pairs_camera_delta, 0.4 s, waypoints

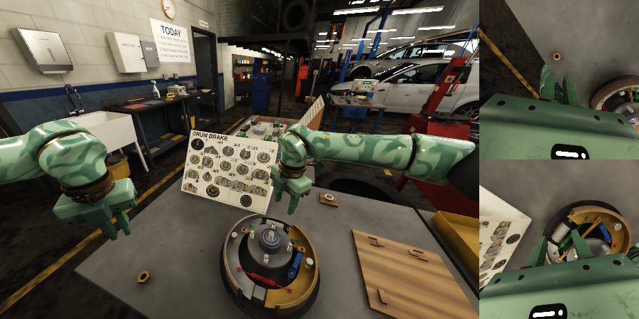R 139 138 496, 0 86 51, 48 45 -75, 48. L -272 163 363, 0 85 52, 89 -24 40, 16. Base. Head 0 31. Camera 1395, 0 -86 -51

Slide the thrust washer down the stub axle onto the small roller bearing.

R: position x=+33 y=-2 z=+23 rotation rx=+2.3 ry=-2.2 rz=-5.6 | L: position x=+0 y=+0 z=+0 | base forward=+0 left=+0 turn_left=+0.0
